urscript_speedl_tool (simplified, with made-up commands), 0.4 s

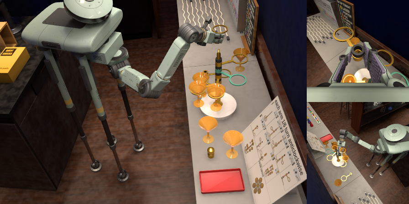R 194 957 1375, 59 56 59, 71 -1 -70, 29. Base. Camera 2209, -9 70 71, 99 12 0

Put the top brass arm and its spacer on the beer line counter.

speedl(in_tool([-0.020, -0.133, 0.197, -0.04, 0.01, 0.03]), a=5)
rq_move(255)
set_base([0.000, 0.000, 0.000])
